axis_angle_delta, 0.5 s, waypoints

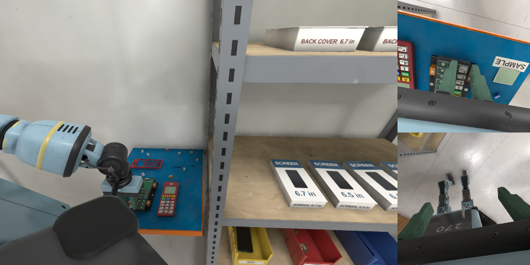R 264 -141 357, 0 0 -100, 0 -100 0, 110. L 267 456 44, 0 1 -100, -59 80 1, 23. Base. Head 39 32. Camera 152 57 547, 66 54 -52, 63 -78 0

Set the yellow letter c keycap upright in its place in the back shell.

right position: 0.0 0.0 0.0; rotation: 0.80 -0.60 -0.11 0.4
left position: 1.8 5.5 0.8; rotation: 0.00 -0.01 -1.00 13.3
base: 0.0 0.0 0.0
